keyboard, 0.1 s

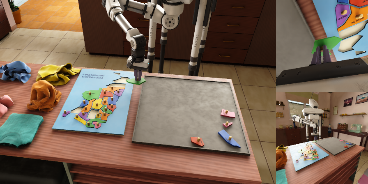R 5 777 1053, 0 100 0, -96 0 29, 9. Base. Camera 1631, 0 64 77, 100 -1 0

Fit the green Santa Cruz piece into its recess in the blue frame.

> a18 f3 w13 q2 x8
